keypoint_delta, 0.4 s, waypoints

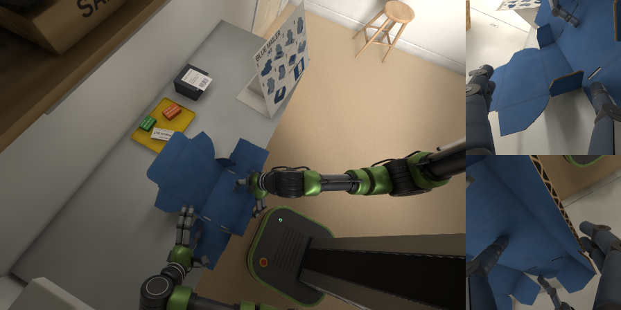R 119 791 141, -25 92 -32, 61 -11 -79, 96, tips 0 -57 145, 12 56 146, -12 56 146. L -58 722 67, 23 25 94, 24 92 -31, 126, tips 0 75 145, 12 -74 147, -12 -74 147. Base. Camera 1617, 8 92 38, 100 -9 0

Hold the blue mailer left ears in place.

R497512504503507499514492486t500490498i500500500m500500501 L510511496536460517440499498t500500500i500500500m500501500 B500500500
